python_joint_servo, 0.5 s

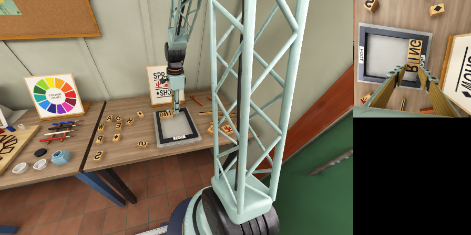R joints 13 21 122 0 38 94, 608 -134 88, 0 0 -100, 96 -29 0, 49. Torso joints 10. Base. Head -29 43. Camera 52 169 584, 64 -36 -68, -49 -87 0
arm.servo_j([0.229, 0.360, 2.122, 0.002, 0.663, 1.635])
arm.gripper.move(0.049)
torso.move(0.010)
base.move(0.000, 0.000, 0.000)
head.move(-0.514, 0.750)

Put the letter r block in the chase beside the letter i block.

arm.servo_j([0.227, 0.389, 2.143, 0.003, 0.612, 1.635])
arm.gripper.move(0.039)
head.move(-0.512, 0.751)
